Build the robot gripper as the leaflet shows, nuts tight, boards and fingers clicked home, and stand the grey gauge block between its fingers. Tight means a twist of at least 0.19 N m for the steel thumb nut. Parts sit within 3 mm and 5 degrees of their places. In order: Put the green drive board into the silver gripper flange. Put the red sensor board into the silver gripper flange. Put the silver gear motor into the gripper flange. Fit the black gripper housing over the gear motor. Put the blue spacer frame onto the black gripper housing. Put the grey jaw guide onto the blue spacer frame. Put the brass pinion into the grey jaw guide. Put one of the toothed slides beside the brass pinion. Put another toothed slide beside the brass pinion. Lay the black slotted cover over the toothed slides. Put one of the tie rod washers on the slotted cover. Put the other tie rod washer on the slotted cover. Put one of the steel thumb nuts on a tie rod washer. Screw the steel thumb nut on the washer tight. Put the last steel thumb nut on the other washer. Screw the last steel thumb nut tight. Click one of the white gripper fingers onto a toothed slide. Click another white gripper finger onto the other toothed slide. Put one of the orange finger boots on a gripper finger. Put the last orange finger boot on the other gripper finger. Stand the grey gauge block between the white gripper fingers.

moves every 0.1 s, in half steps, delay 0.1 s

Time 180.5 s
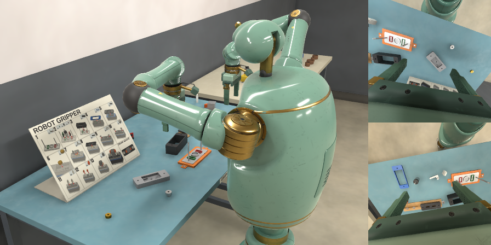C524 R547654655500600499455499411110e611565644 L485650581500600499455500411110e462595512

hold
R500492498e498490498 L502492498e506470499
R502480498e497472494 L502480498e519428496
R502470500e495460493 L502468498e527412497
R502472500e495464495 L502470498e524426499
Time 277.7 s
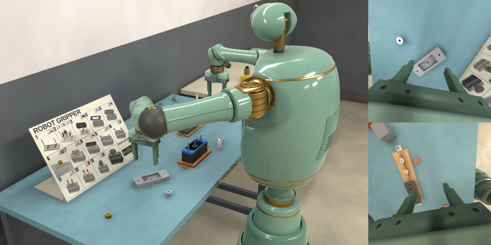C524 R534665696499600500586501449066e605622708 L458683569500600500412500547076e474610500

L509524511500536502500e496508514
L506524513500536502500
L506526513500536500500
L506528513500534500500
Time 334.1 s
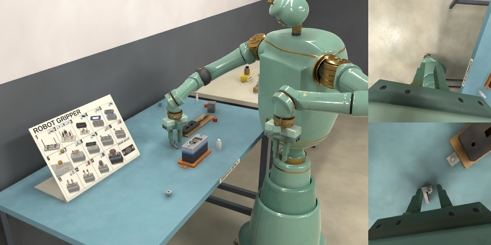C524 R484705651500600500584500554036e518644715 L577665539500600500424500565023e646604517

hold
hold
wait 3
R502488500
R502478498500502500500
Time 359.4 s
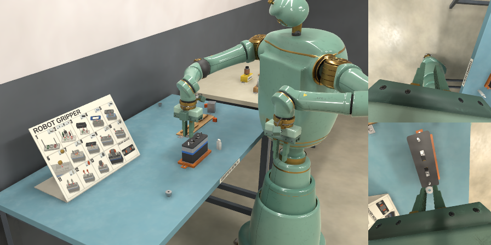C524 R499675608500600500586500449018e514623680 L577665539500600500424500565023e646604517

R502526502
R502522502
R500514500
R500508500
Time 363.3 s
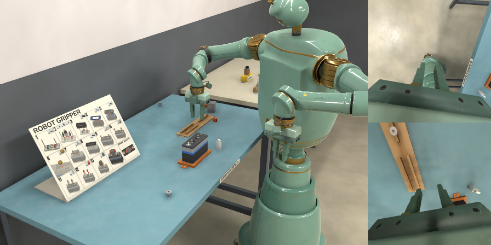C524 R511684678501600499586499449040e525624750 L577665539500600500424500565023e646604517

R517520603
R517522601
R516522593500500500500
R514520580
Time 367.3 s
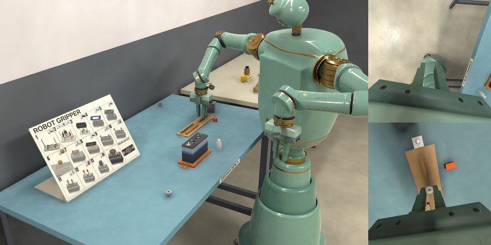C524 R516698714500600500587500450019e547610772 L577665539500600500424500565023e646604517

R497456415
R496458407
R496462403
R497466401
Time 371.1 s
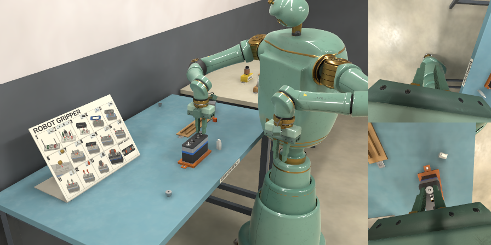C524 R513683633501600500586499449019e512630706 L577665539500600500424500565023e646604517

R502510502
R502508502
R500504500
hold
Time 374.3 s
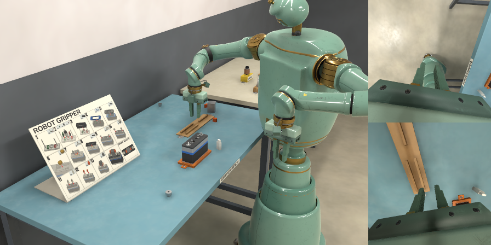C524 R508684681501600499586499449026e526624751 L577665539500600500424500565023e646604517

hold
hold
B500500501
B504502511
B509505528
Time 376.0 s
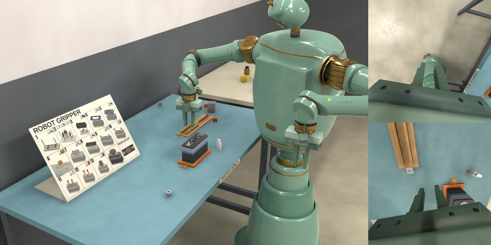C524 R500685656501600500593499463026e508624728 L591665527500600500415500553023e662604515

hold
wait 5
R499494504
R497486512500504500500
R492484527500508502500
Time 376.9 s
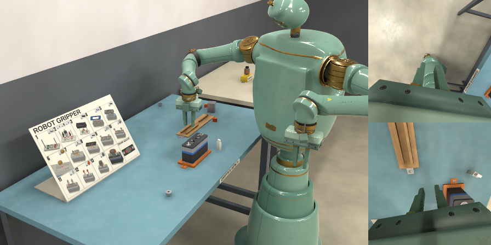C524 R500684657501600500593499463026e508624729 L591665527500600500415500553023e662604515

R487486543500512502500
R480490562500516502500
R474496577499520504504
R471500589499524504500
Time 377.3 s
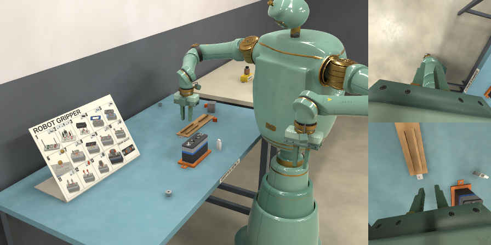C524 R496682667499600500588501453026e512619737 L591665527500600500415500553023e662604515

R468502597499526504500
R468504597499526506500
R467506599499528506505
R467506599499526506500
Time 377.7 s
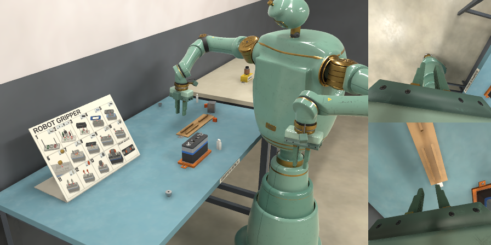C524 R489683688495600499578503437035e522609750 L591665527500600500415500553023e662604515

R467508599498526504503
R467510599498526504500
R470510597497526506500
R470512597497526506500
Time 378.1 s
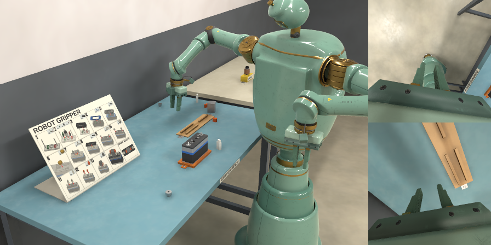C524 R482685709492600499563504423038e532600757 L591665527500600500415500553023e662604515

R470512595499526506505
R468512597499526506500e521492511
R468514597497526506500
R468514597495528505500
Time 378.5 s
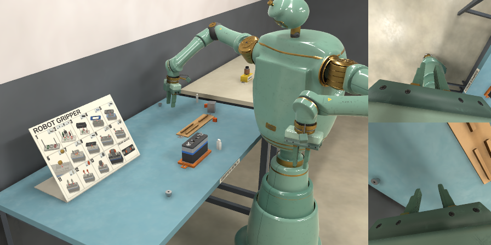C524 R474688730488599499547505412043e537596759 L591665527500600500415500553023e662604515

R470516597498526504500
R468516595498524504500
R468516595497526506500
R471516589497524506500
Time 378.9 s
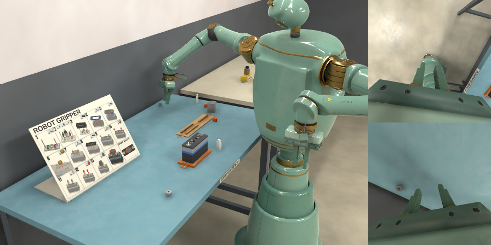C524 R467692751485599499528503404043e536597759 L591665527500600500415500553023e662604515

R473518583497522506500
R475516571498520504500
R478516560498516504500
R484514544498512504500
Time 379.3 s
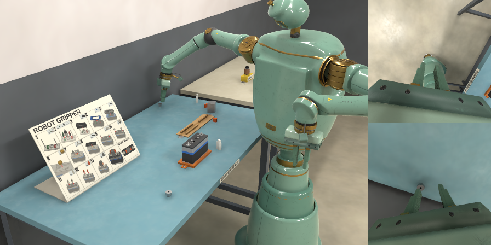C524 R461695769482598499512501401043e532602757 L591665527500600500415500553023e662604515

R488514535500510502500
R491512523500506502500
R497508512500504500500
R499504504500502500500
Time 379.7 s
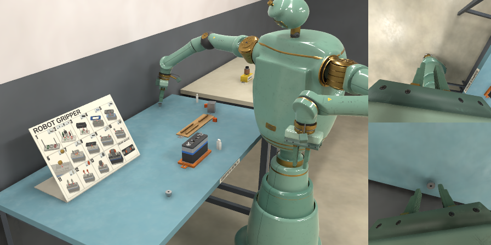C524 R459698775480598498506500400043e528607755 L591665527500600500415500553023e662604515

hold
hold
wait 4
R500500498
hold
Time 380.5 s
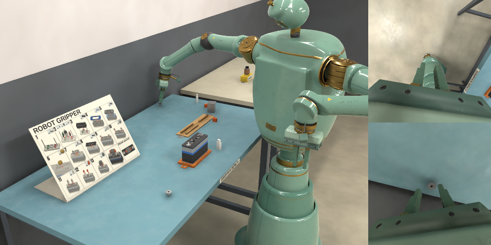C524 R458699776480598499505500400043e528608754 L591665527500600500415500553023e662604515

hold
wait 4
R498506498
R497514496
R495522495
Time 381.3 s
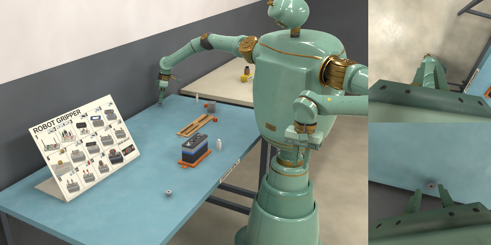C524 R458699775480598499505500400043e528608754 L591665527500600500415500553023e662604515

R493528495
R494524497
R496516499
hold
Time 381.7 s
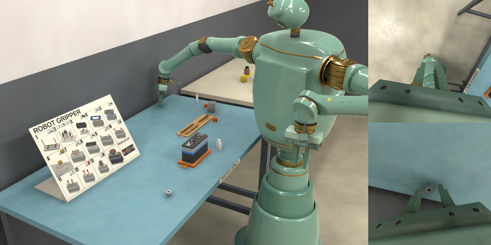C524 R457705774480598498505499400043e525612751 L591665527500600500415500553023e662604515

hold
hold
R500498500500500500469
hold
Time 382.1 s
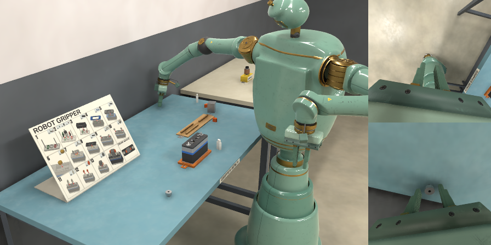C524 R457706774480598499505500400043e524613751 L591665527500600500415500553023e662604515

hold
R502500500
hold
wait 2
R500490500
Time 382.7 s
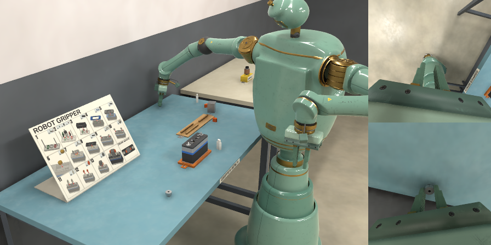C524 R457706774480598499505500400023e524613751 L591665527500600500415500553023e662604515

R502480498
R505466489500498500500
R511456473500496500500
R521454448500490500500
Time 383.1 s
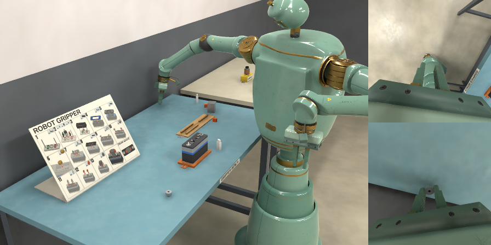C524 R457700773480598499506500400023e527610753 L590665527500600500415500553023e662604515

R530462425500486498500
R536468410498482498500
R536472404498480498500e530470516
R537476402498482498500e528482514
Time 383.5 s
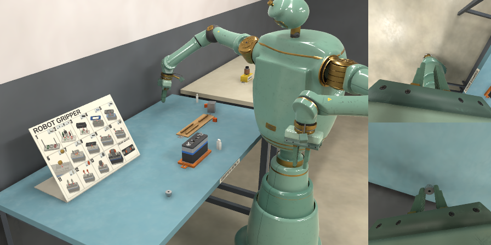C524 R464692756481598497517501402023e535599759 L591665527500600500415500553023e662604515

R537476400498482498500e519484508
R539478402498480498500
R539480400500480498500
R539482400500480498500
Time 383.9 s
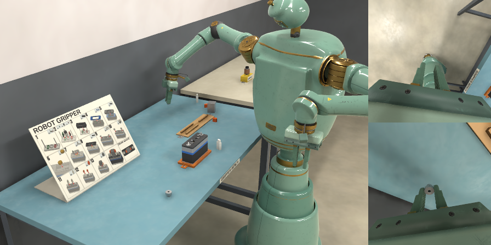C524 R472687735482598495531501405023e540595761 L591665527500600500415500553023e662604515

R537482400498480498500
R537482400498480498500
R539482398498480498500
R539482400498482498500
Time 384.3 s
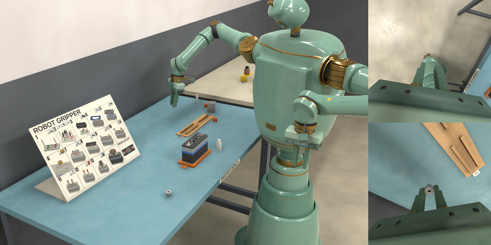C524 R480683713484598493545501411023e539594760 L591665527500600500415500553023e662604515

R539484400500480498500
R537484402500480500500
R537484400498480500500
R537484402498482500500
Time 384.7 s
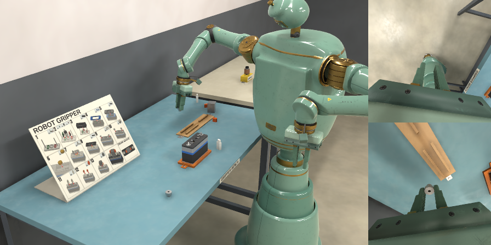C524 R489679692485598490558501418023e532599757 L591665527500600500415500553023e662604515

R539486400498480500500
R539486400500480500500
R537486400500482500500e441556442
R537488400498482500500
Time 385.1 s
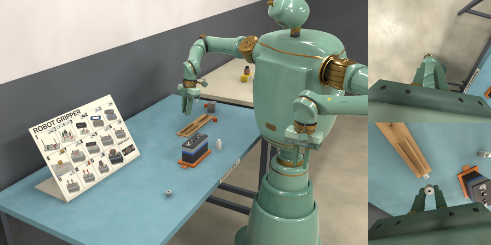C524 R497676670487598488569500427023e522610749 L591665527500600500415500553023e662604515

R537488400498480500500
R538488404500480500500
R536490410500482502500
R533494417498484502500
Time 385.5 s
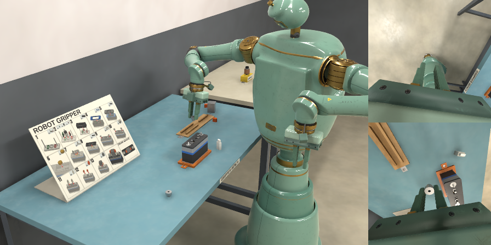C524 R506673649489598486579500438023e509621732 L591665527500600500415500553023e662604515

R527496429498486500500
R523498443498488500500
R517500458498490500500
R512502471
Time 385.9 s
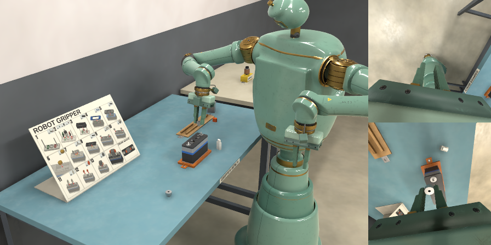C524 R511673634490598484584500446023e503626715 L591665527500600500415500553023e662604515

R508504483500498500500
hold
hold
hold
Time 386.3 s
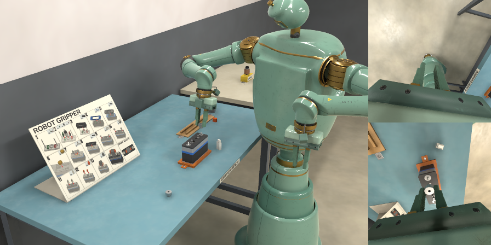C524 R513673631490598483585500448023e501627710 L591665527500600500415500553023e662604515

hold
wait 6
R501506504
R501516508498500500500
R501522506
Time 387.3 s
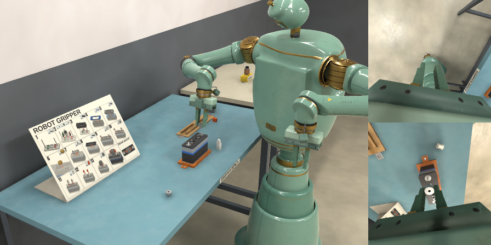C524 R513674631490598483585500448023e502628711 L591665527500600500415500553023e662604515

R501524504
R502518502
R502510502
R500506502
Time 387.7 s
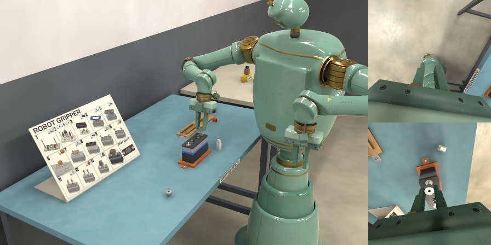C524 R513679632490598483585499448023e503630713 L591665527500600500415500553023e662604515

R500506500
R500506500
R502508500
R502508500
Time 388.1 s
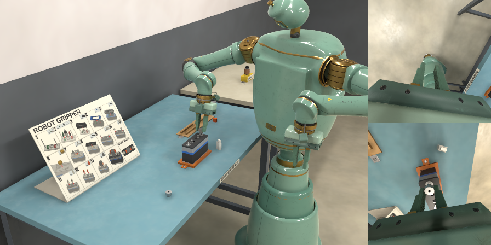C524 R513680632490598483585499448023e503631713 L591665527500600500415500553023e662604515

R500508500
R500506500
hold
hold
